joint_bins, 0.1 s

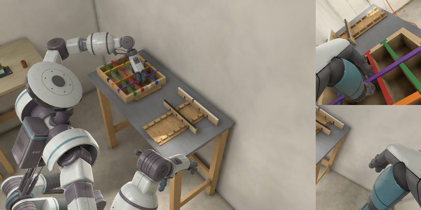R joints -33 68 119 122 102 -98 13, 377 -582 297, 0 0 -100, 100 0 0, 119, tips 21 -14 152, 30 130 154, 6 130 155. L joints 127 59 -87 97 123 -70 -58, 723 236 57, 1 -5 -100, 2 100 -5, 4, tips 22 -46 153, 34 -71 154, 9 -70 155. Torso joints 274. Base. Camera -40 -1067 1366, 40 57 -72, 81 -59 -2

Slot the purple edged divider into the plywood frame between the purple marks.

128 128 128 128 128 128 128 255 128 128 128 128 128 128 128 128 128 128 128 128 128 128 128 128 11 128 128 128 128 128 128 128 128 128 128 128 128 128
